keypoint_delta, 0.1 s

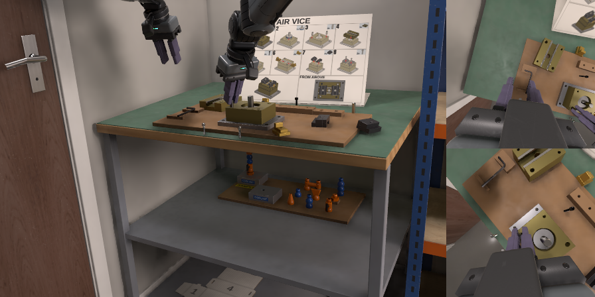R 6 253 1168, -21 90 39, 87 0 49, 9. L -165 159 1326, 15 93 34, 91 0 -41, 32. Base. Camera 341, -2 32 95, 100 6 0

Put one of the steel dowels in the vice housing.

R501505501506501504492501496 L500500500 B500500500
